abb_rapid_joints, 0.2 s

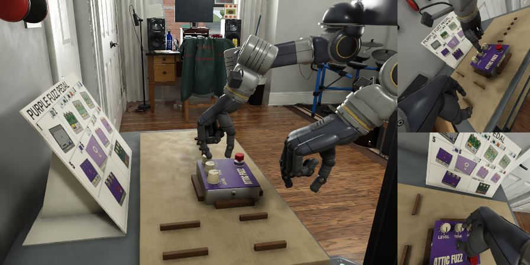R joints 4 81 -79 81 53 -102 103, 505 34 114, -14 17 -98, 84 -50 -21, 17, tips 15 25 124, 15 72 126, 7 43 74, -10 40 66, -21 39 59. L joints 83 68 -80 128 67 -74 16, 397 226 131, 3 -1 -100, -91 42 -3, 16, tips 15 -25 124, 15 -69 126, 6 -43 74, -10 -40 66, -21 -39 59. Torso joints 480. Base. Camera 669 680 405, -17 -93 -34, -99 17 1
T_ROB_R: MoveAbsJ [3.8,80.7,-79.0,81.0,53.2,-101.8,103.0], vmax, fine, tool0;
T_ROB_R: g_MoveTo 17.2;
T_ROB_R: Set_thumb [14.9,25.3,124.3];
T_ROB_R: Set_index [14.6,71.7,126.2];
T_ROB_R: Set_middle [6.5,43.3,74.0];
T_ROB_R: Set_ring [-9.9,40.2,65.7];
T_ROB_R: Set_little [-21.1,39.5,59.2];
T_ROB_L: MoveAbsJ [82.6,68.4,-80.0,128.2,67.2,-73.6,16.5], vmax, fine, tool0;
T_ROB_L: g_MoveTo 16.2;
T_ROB_L: Set_thumb [15.1,-24.8,124.3];
T_ROB_L: Set_index [15.3,-68.9,125.6];
T_ROB_L: Set_middle [5.9,-43.2,74.0];
T_ROB_L: Set_ring [-9.8,-40.2,66.0];
T_ROB_L: Set_little [-21.0,-39.4,59.1];
Set_torso [479.5];
Set_base [0.0,0.0,0.0];

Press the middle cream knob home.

T_ROB_R: MoveAbsJ [3.8,80.6,-79.0,81.0,53.1,-101.8,102.9], vmax, fine, tool0;
T_ROB_R: g_MoveTo 16.0;
T_ROB_R: Set_thumb [15.3,25.9,124.3];
T_ROB_R: Set_index [14.7,68.8,125.2];
T_ROB_R: Set_middle [5.7,43.5,74.2];
T_ROB_R: Set_ring [-10.0,40.1,65.5];
T_ROB_R: Set_little [-21.4,39.5,58.6];
T_ROB_L: MoveAbsJ [82.6,68.4,-80.1,128.1,67.1,-73.5,16.5], vmax, fine, tool0;
T_ROB_L: g_MoveTo 16.3;
T_ROB_L: Set_thumb [15.0,-24.9,124.3];
T_ROB_L: Set_index [15.0,-68.8,125.3];
T_ROB_L: Set_middle [5.8,-43.6,73.4];
T_ROB_L: Set_ring [-9.8,-40.6,65.8];
T_ROB_L: Set_little [-20.7,-39.4,59.2];
Set_base [-0.1,0.0,0.0];
